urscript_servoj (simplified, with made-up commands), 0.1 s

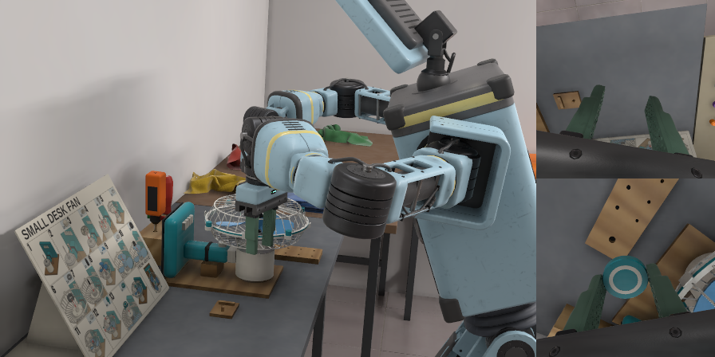R joints 114 45 -99 102 -90 83 12, 497 -225 151, 1 0 -100, -71 71 0, 46. L joints 117 70 -87 126 97 -96 -144, 383 315 231, 0 0 -100, 35 94 0, 46. Torso joints 452. Base. Camera 121 1691 734, 17 -95 -26, -98 -19 5
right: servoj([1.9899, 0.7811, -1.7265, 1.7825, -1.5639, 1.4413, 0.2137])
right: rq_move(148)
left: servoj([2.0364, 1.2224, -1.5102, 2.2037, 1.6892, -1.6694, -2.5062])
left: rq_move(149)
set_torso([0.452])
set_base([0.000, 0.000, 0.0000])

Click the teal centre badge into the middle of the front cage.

right: servoj([2.0576, 0.7311, -1.6736, 1.7920, -1.4898, 1.5262, 0.2699])
right: rq_move(173)
